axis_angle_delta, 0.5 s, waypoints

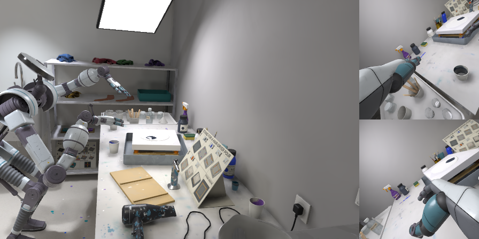R 668 108 933, 39 84 -38, 91 -42 2, 77, tips 22 9 153, 30 106 154, 6 107 155. L 598 536 1032, 1 0 -100, -97 25 -1, 35, tips 73 -128 92, 38 -177 119, 6 -190 126. Base. Camera 938 -1932 1560, 10 96 -27, 99 -8 8

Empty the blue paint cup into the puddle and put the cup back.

right position: 2.9 -16.8 0.0; rotation: -0.87 0.49 0.04 7.4; gripper: 7.7; thumb: 0.0 0.1 0.0; index: 0.0 0.0 0.0; middle: 0.0 0.0 0.0
left position: 0.0 0.0 0.0; rotation: 0.78 0.63 0.01 0.1; gripper: 3.5; thumb: 0.0 0.0 0.0; index: 0.0 0.0 0.0
base: 0.0 0.0 0.0
